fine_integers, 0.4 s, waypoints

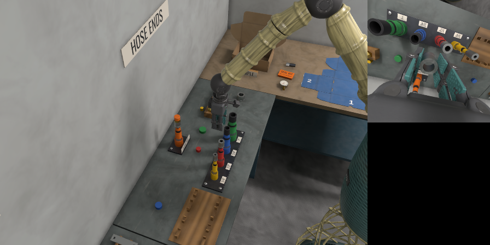R 715 -245 246, 0 1 -100, 15 99 1, 32. Base. Camera 555 838 1388, 20 -66 -72, -97 -25 -4
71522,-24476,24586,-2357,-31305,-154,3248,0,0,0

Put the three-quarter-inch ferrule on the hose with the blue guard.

68411,-28408,25501,-2208,-31275,-58,2277,3,0,-1
